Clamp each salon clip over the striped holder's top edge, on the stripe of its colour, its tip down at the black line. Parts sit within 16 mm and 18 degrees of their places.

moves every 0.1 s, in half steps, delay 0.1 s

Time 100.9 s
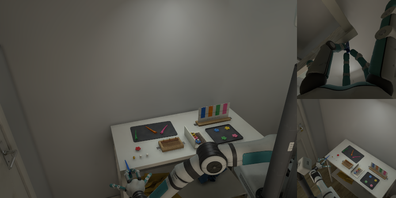C528 R465733478469502595501400502018t500484646i611464630m511515646r490514646l390464632e554657419

Rt500508496i493502506m496494497r504494497l505502504
Ri494502505m496494497l506502505
Ri494502505r503498498l505501504
Ri494502505r503498498
Rt500510494i494502504m493491494r506494496
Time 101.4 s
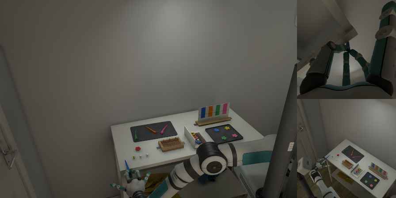C528 R465733478469502595501400502013t500487645i604466637m510514646r492510645l398467639e554657419

Rt500512493i495502503m492490493r507493495l501501501
hold
Ri495502503m492490493r506495495l501501501
Ri494502504r506495496l501500501
Ri494502503
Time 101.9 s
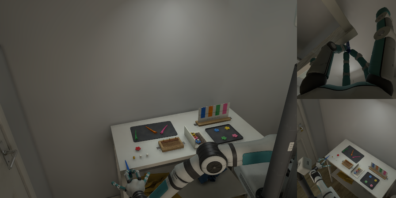C528 R465733478469502595501400502011t500488645i597469641m510514645r493509644l399468639e554657419

Rt500513492m490488491r507494495
Rt500515490m489485489r509492493
Rt500515490i497501501m488485489
Rt500515490m487484488r508496495
Rm487483487r507499497
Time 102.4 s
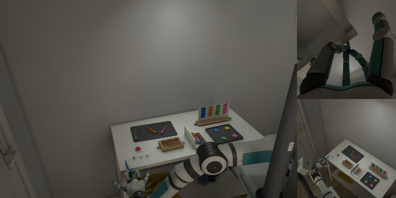C528 R465733478469502595501400502007t500490644i590471644m510514646r495505642l400467640e554657419

hold
hold
Rt501519487m486479484r509497495
Rt501520486m485478483r510496495
Rt501520486m485477482l501500500
Rt501519486
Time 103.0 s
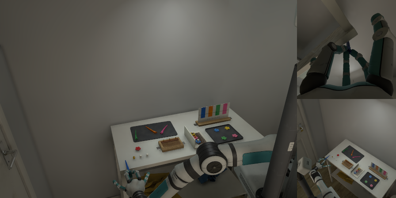C528 R465733478469502595501400502007t500490644i589471645m511514646r496505642l401468640e554657419

Rt501519486m484477481r510497495l502501501
Rt501519486l504502503
Rr496505501l505502503
hold
Rm484476481r496506501
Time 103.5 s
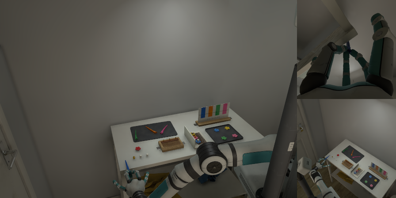C528 R465733478469502595501400502008t500491644i589471645m509515645r493507642l406470643e554657419

Rm486475481r498507500
Rr499508500
Rm487474481r500509500
Rr500508499
Rr495504502
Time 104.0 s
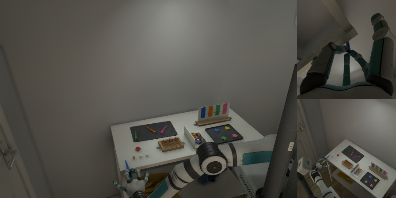C528 R465733478469502595501400502014t500491643i589471645m509515645r491517642l407470644e554657419

Rr495501502
hold
hold
Rm498492500
hold
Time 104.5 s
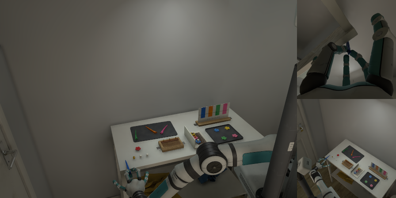C528 R465733478469502595501400502017t500492643i589471645m509516647r486518644l407470644e554657419

Rt500516488m497490498
Rt500502499m492488494
Rt501495505m492494497r501499500
Rt500503498m500498500
hold
